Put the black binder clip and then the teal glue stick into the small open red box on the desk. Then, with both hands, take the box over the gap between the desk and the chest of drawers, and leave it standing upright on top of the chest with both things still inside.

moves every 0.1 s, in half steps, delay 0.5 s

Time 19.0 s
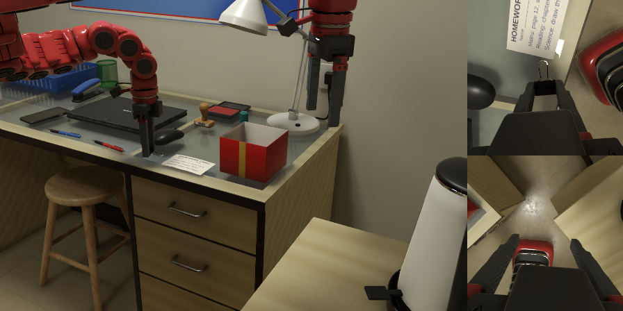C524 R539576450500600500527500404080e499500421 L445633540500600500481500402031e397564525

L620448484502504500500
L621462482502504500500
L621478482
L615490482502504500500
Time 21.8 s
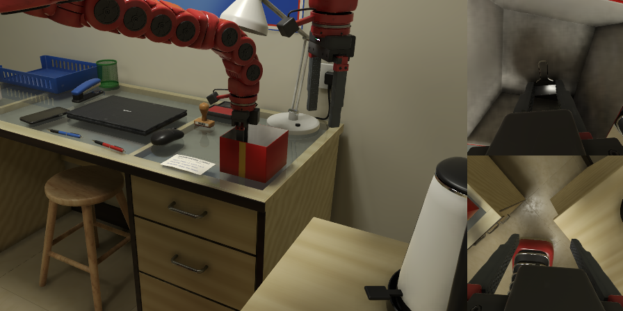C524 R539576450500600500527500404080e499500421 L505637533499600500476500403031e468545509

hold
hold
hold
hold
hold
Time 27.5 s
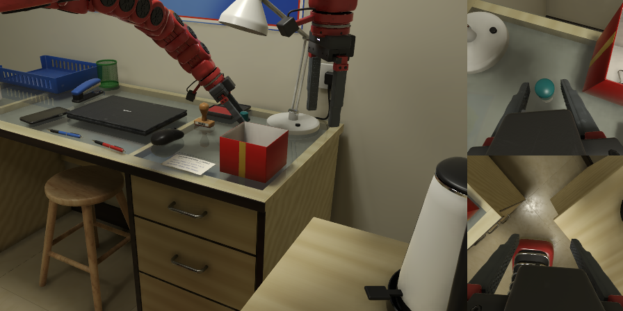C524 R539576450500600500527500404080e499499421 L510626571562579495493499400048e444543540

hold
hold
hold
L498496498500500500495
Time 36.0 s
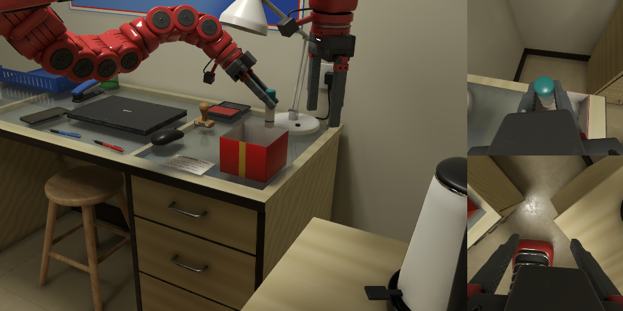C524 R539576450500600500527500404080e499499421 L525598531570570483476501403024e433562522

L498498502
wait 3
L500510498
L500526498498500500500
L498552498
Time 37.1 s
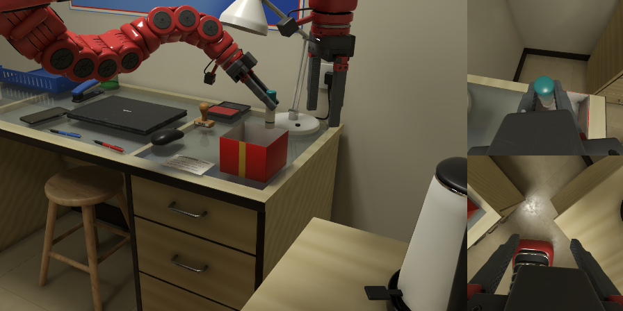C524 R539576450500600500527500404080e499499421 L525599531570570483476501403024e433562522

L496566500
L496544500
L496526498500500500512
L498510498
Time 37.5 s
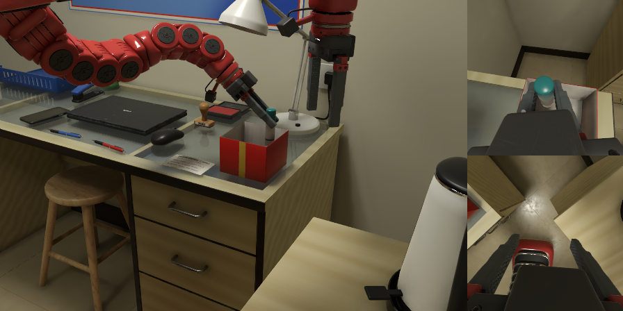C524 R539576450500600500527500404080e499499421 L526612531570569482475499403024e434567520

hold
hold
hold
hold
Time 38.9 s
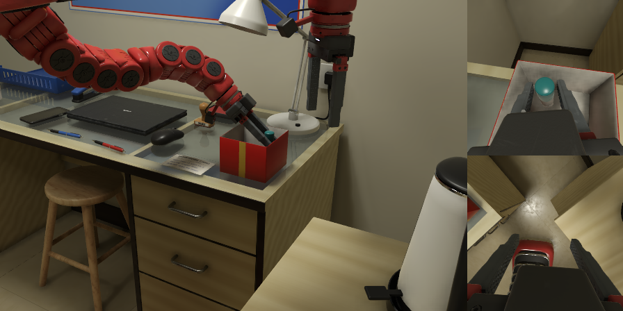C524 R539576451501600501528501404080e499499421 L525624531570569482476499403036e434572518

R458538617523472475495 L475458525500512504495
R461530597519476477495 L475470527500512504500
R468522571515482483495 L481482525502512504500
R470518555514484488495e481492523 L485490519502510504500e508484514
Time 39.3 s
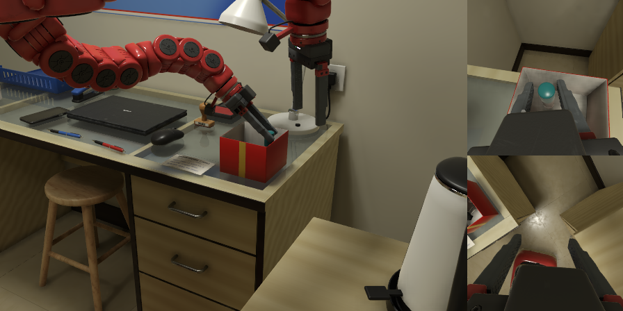C524 R535582468511599512541506409070e493506424 L525618531569570482475500403036e433571519

R478516545512486490495e485468535 L483494517502510504495e509482518
R476516547512488488495e478458547 L481492519502510504500
R470520561516486485495e470474561 L479492531502512504500
R457526580517480479495e456496568 L479490537504514506500
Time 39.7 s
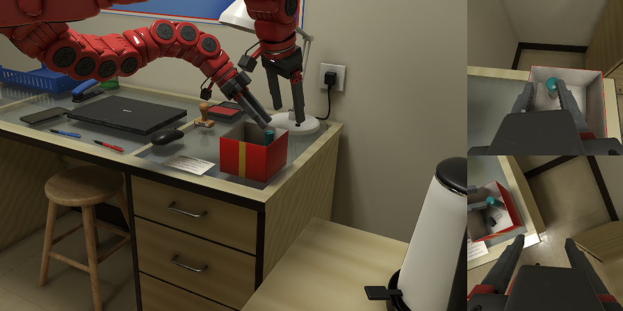C524 R528588488522594527557510418060e485512430 L521611536567571478469500405031e432565524

R445534592521476475495e448518570 L477496543504516506500
R437538598523476471495 L477500537502514508500
R429542596525476469495 L485498529502512504500
R423546593525476469495 L489498520502508504500
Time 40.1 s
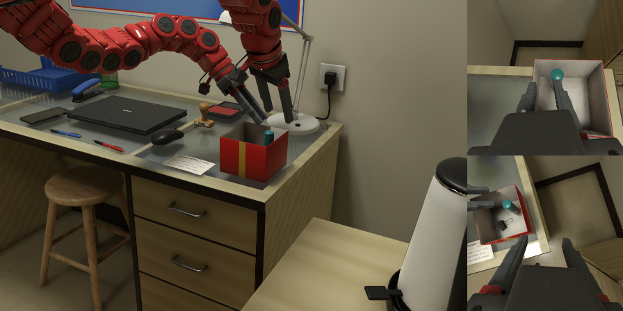C524 R524592497525590535564512424050e481508435 L518611539563573475462500407026e433562528

R419542589525478469495
R417544579525480469495e446572554
R430534562521484473495e459568535 L498498498
R447528540515490479495e472562515
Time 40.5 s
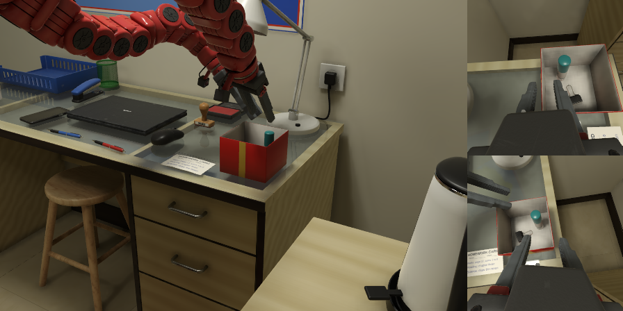C524 R515599514532580550576510436040e472509447 L515610547558576470454500411026e436556534

R469514521508494488496
hold
R494500500
hold
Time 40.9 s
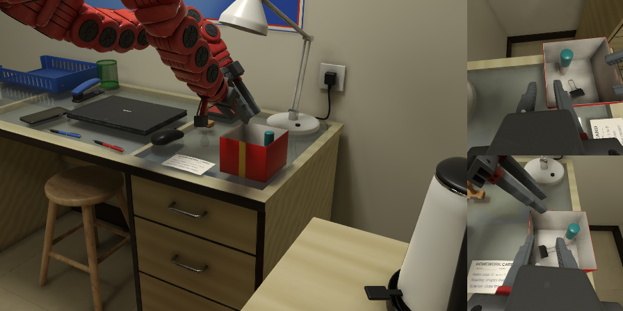C524 R501606530538565566585504448030e462520457 L514610549557577469452501412026e438552536

hold
hold
hold
R498496496
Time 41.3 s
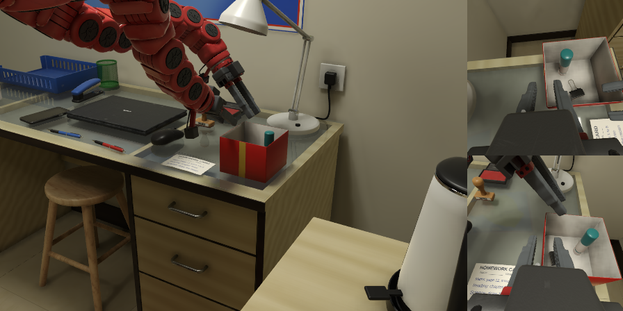C524 R496609534540559570587500451026e458528459 L514610549556577469452501412026e438552536

R498494496
R498494496
L498496498
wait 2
R502498500502494500500
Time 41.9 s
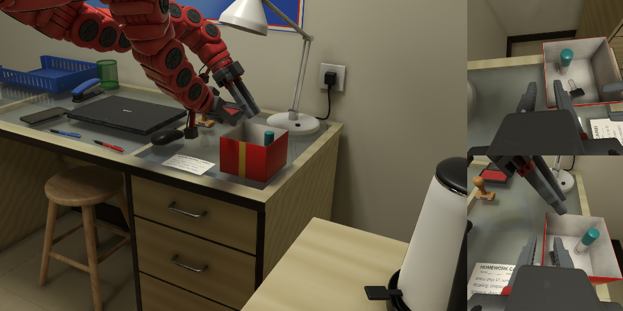C524 R496610534540559570587500451026e458528459 L514610549556577469452501412026e438552536

R508496502502486502500
R514496504502478502500
R518494505502474500500
R520494505502474500500
R520484513502476498500e526590433
R524482507502478498500e502602446
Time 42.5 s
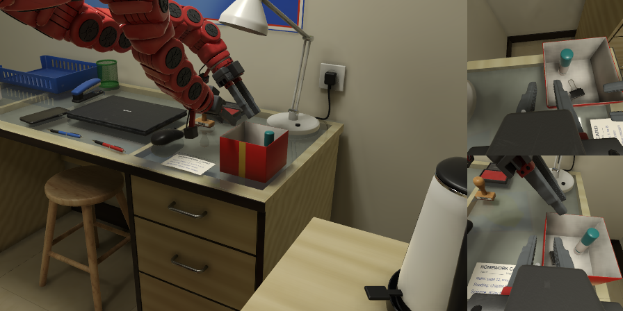C524 R496609534539559571588500452026e458528459 L514610549556577469452501412026e438552536

R528492495500482498500e487596464
R528500487500484500500e485582482
R518500491502484500500e490560498
hold
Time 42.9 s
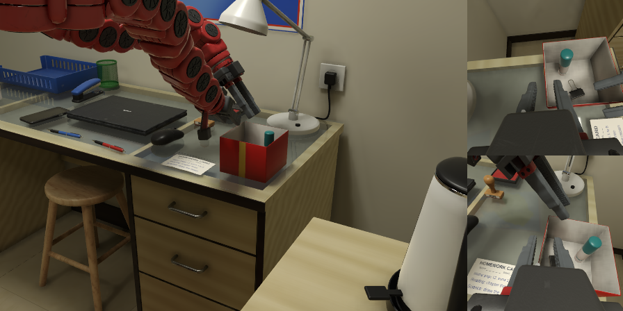C524 R498610536528559576594501465026e467536448 L514610549556577469452501412026e438552536

R496498500502498500500
R484502495500514500500e480498497
R472500493500526500500e456498495
R462494495502530500500e424512501 L498496498
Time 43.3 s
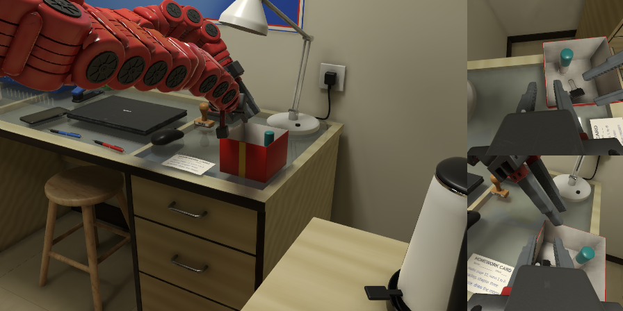C524 R504609536519559578597500476026e468551441 L513610549556577469452501412026e438552536

R468484501504530498500e401526517
R476490497502530498500e389532532
R482498491500526498500e399530535
R484504487498522500500 L500498498
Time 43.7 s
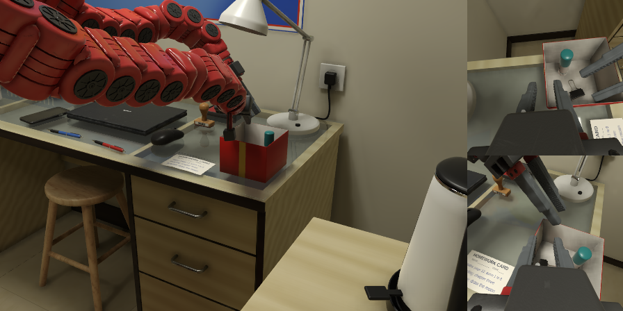C524 R504609536518559579598501478026e466554441 L514610549556577469452501413026e438552536

R488504488
R494500494498506498500
R496498498 L498496496
hold
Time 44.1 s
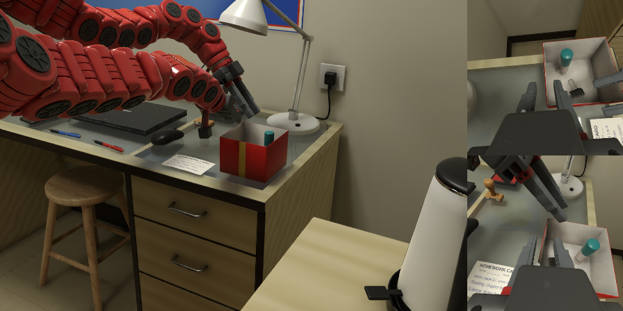C524 R498608536532558575592501460026e449558443 L513610549556577469452501412026e438552536

hold
hold
R498498496 L498498498
R498510496 L500508498
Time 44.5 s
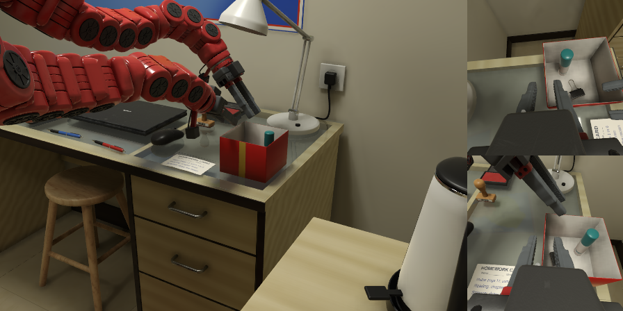C524 R497609534539559571587501451026e439560447 L514610549556577469452501413026e439552536

R500522498 L500520498498502500500
R500538498500500498500e510530496 L500536498
R500546498e516530493 L498544498
R498540498 L498538496
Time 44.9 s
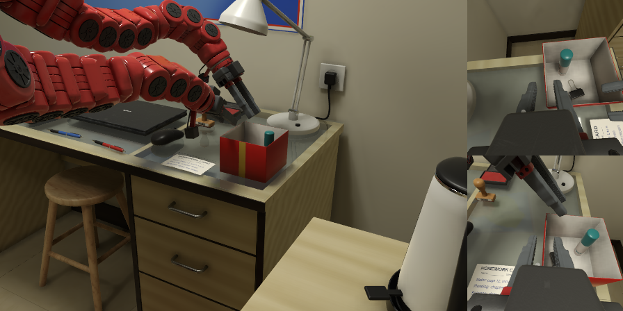C524 R496609534539559571587501451026e438561447 L514610549556577469452501412026e438552536

R500526496 L496524496
R498512496 L500510496
hold
hold
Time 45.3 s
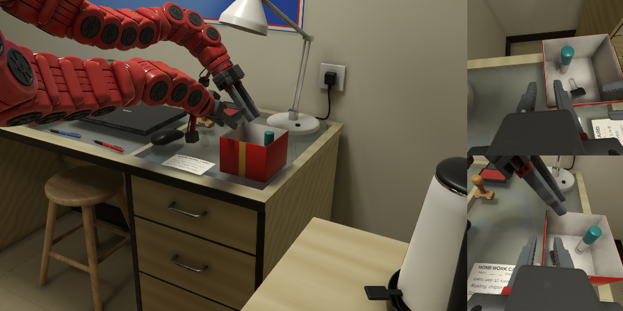C524 R496613534539559571587500451026e439563447 L514614549556576468451500413026e440552537

R498496496500500500495 L498498498500500502495
hold
hold
R500498498500500500495 L496496496500500500495
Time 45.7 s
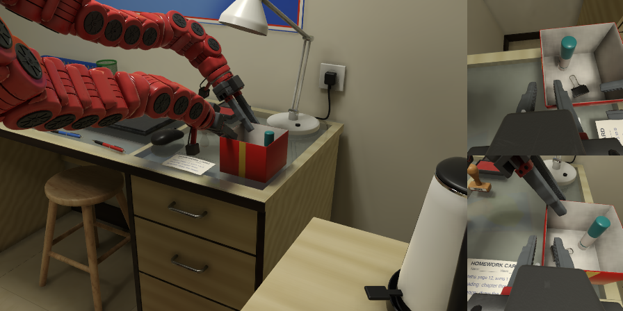C524 R497619534540558571587500451026e441567446 L514620549556576468451500413026e441553537

hold
R498496498500500500495 L498496498500500500495
hold
R498496496500500500497 L498496498502500500497
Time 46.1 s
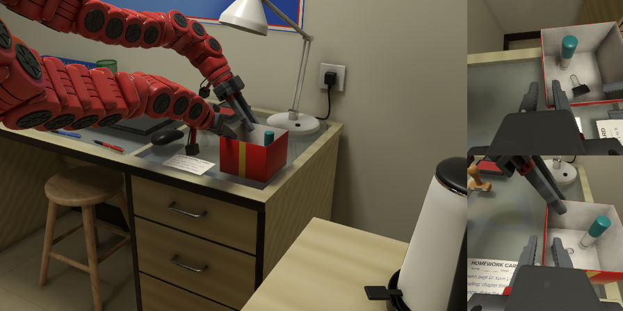C524 R496619534540558571587500451021e441566446 L514620549556577468451499413021e442552537

hold
R500498498502500500497 L498498496500500500497
hold
L502496496500500498500
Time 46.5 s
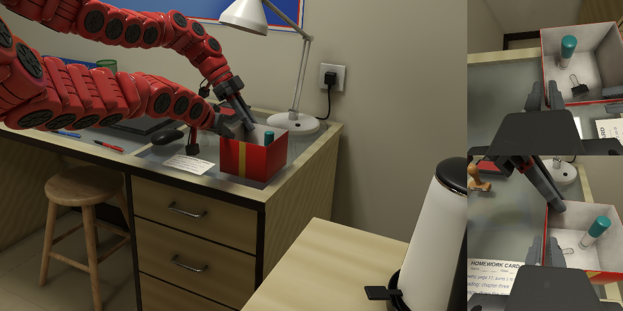C524 R497619534540559571587500451011e441566446 L514620549555577468451499413011e442552537

R496498498500500500500 L498496496
L498496496
R498496498500500500505 L498496496500500500505
R498496498 L500496498
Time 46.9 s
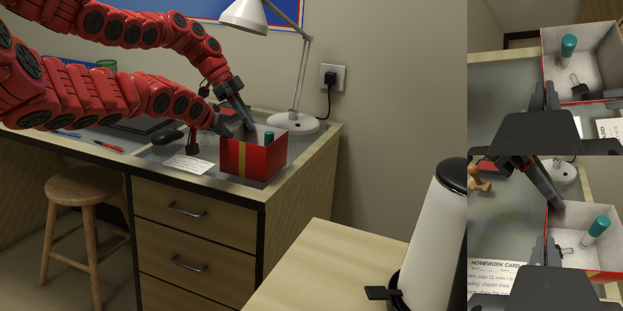C524 R496619534540559571587500451003e441566446 L513620549555577468451500413002e441553537

hold
hold
hold
hold
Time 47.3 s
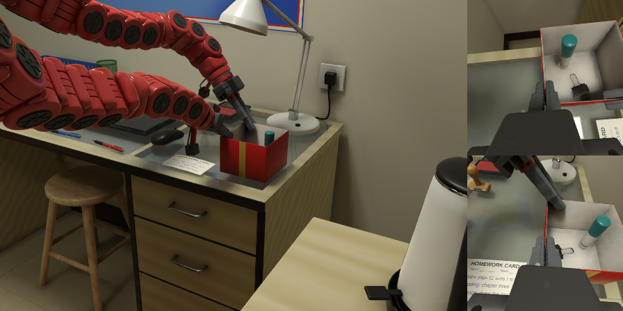C524 R497619534540558571587500451003e441567446 L513620549556577468451500413002e441553537

R498492496 L500490496
R498484492 L500482492
R499474482 L501472482
R501466466 L503466466
R504462444 L506460444
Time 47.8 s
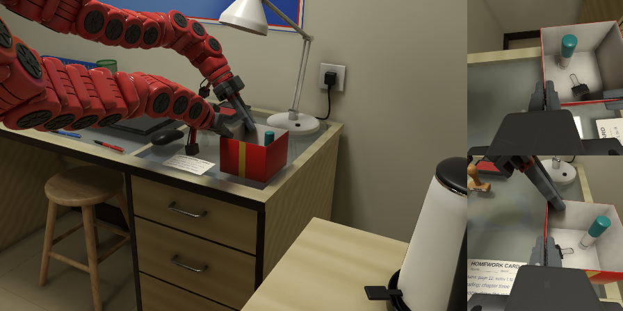C524 R497619534540559571587500451003e441567446 L513620549555577468451500413002e442552537

R507462422e442510492 L509458422e485518478
R517460405e451528482 L517456405e485528458
R521456397e469536471 L523460397
R530444393 L530458393496500498500
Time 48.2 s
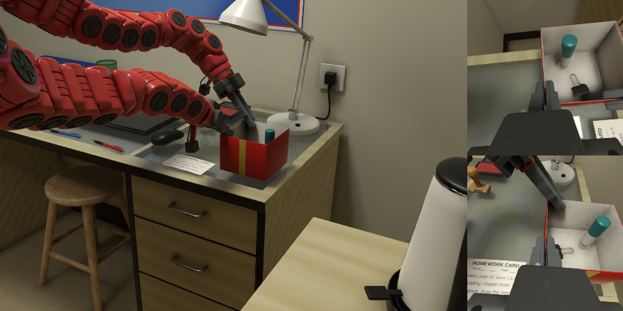C524 R497617533540559570587500451003e439566446 L514617547555577469451500413002e440553536

R536448395502498496500 L536460395
R539460397 L538464395
R539464399 L539466397
R543464396 L540464395
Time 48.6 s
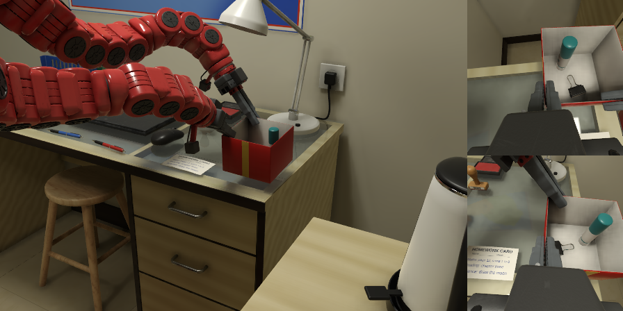C524 R498612519540559570587501450003e430566445 L516611534556577470451502413003e436559529

R544466394500498498500 L542464394498500500500
R544470394 L544468392
R544472392e552496454 L542470393498498500500
R540476393e554494454 L540474393
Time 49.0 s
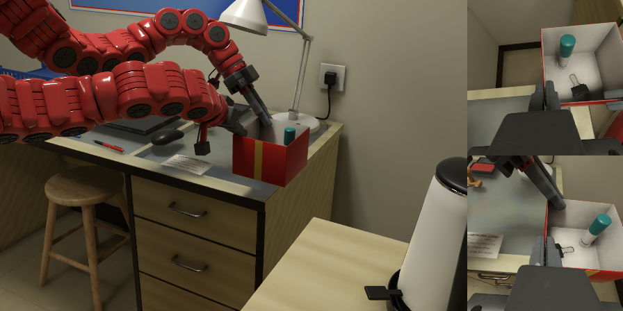C524 R505604500539558571587500451003e430568438 L522604515556577469451501413002e437562520

R540478393 L538476391
R538482391 L538478389
R536484389 L536482389
R534488389 L532486387
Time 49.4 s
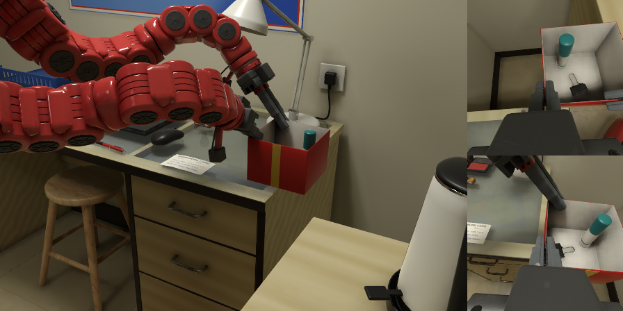C524 R513598481539558571588500452003e436569430 L530599496556577470452501412002e444561509

R530492389 L528490387
R526496387 L524494385
R522500387 L522498385498502500500
R520504387 L518500385
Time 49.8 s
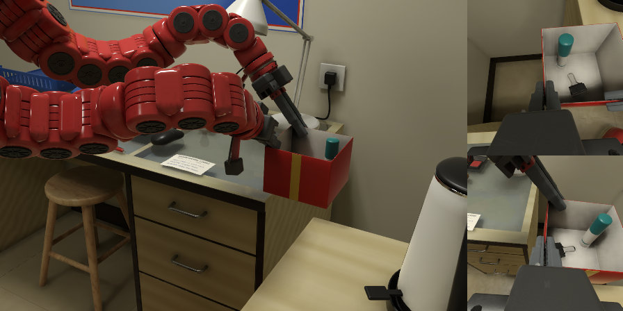C524 R520595461539558572588500452003e445568421 L538596476557577470452500412002e451560497

R516506389498502500500 L516504387
R513512400e526500431 L512508396498502500500
R509518414 L507514410
R504524438 L504520436500502500500
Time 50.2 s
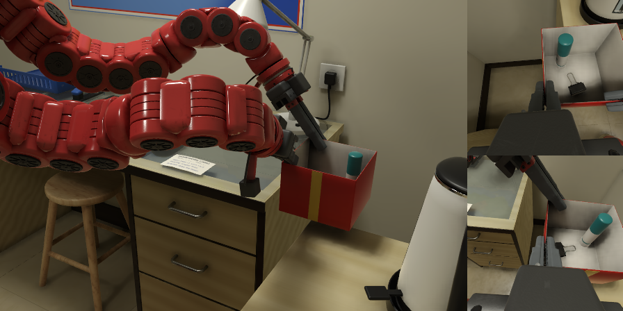C524 R526594440539558572588500452003e453568408 L543594455557577470452501412002e457559482

R501526460 L501522458
R499526482 L499522478
R498524494 L496520492
R498518500 L496514498
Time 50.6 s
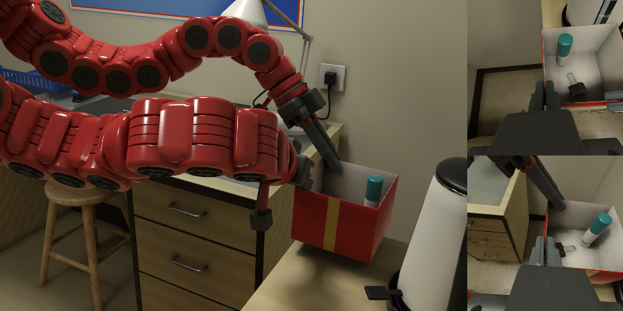C524 R529596421540558571587500451003e459569394 L546596436556577469451500413002e461558468

R498510502 L496506500
L498502502
R498504504
R498504504500500502500
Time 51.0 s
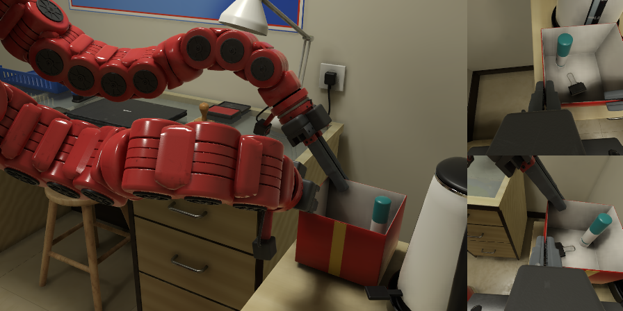C524 R530600413541558571587500451003e459570387 L547601428556577469451501413002e461558461

hold
hold
R498502502500498500523 L498496500500500500523
R498500502 L498494500
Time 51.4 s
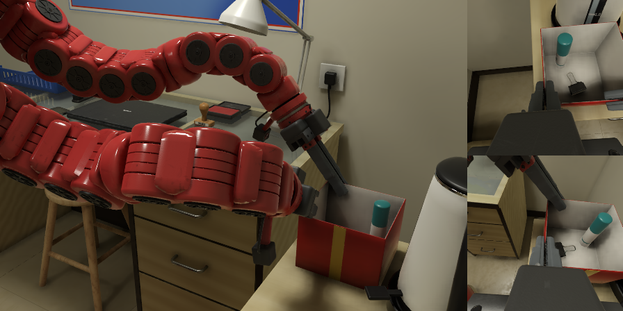C524 R530602413541558571587499451003e459571387 L547602428556577469451501413002e461559460

R498498502
R500494502500500500500 L498492500
R498486502 L494488502
R494478504 L492480504
R486466506e498496502 L486466510
R478454509e487512478 L481452517
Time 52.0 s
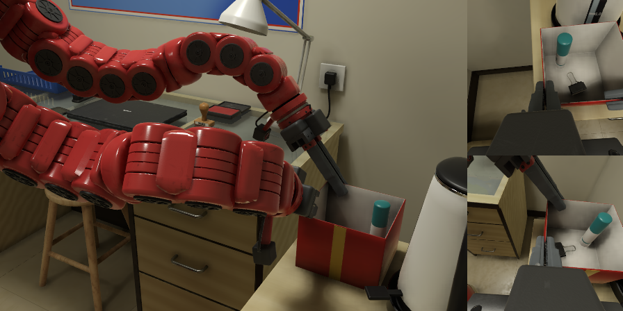C524 R530602413540558571587500451006e459571386 L547602428556577468451500413003e461559460

R462444513e472524455 L469440527e491486534
R447438516500500500524e462522443 L459438535500500500524
R433440520e458514447 L451440544
R431446520e458506455 L450448548
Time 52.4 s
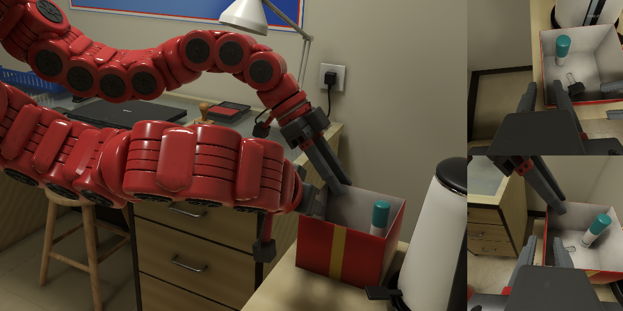C524 R530600413540558571587500451026e459571387 L547601428556577469451500413025e461559461

R443460520e469502467 L455462542
R458474515e481500479 L471472529
R478484507e492500488 L485486517
hold
